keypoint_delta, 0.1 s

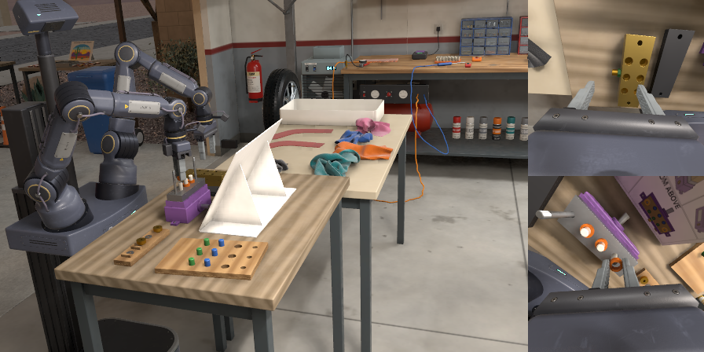R -311 575 1716, 0 100 0, 54 0 -84, 22. L -259 611 2071, 0 100 0, -37 0 -93, 74. Base. Camera 723, -2 33 94, 100 6 0

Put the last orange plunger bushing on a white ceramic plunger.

R497504502511500483487500520 L500500500 B500500500
